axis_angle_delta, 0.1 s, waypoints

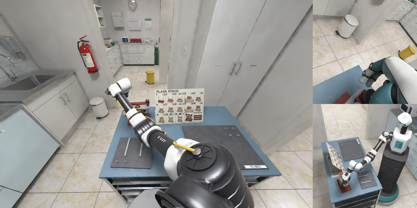R 655 -404 1065, 0 0 -100, 94 -33 0, 37, tips 15 21 124, 24 72 125, 6 73 125, -10 41 64, -21 40 57. Base. Head -51 38. Camera 50 -70 1558, 50 -61 -62, -77 -63 0

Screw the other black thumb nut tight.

position: -1.4 -3.8 0.0; rotation: 0.02 -0.08 1.00 2.7; gripper: 3.8; thumb: 0.0 0.0 0.0; index: 0.0 0.1 0.0; middle: 0.0 0.0 0.0; ring: 0.0 -0.1 0.1; little: 0.0 0.0 0.2
base: 0.0 0.0 0.0
head: 0.3 0.0
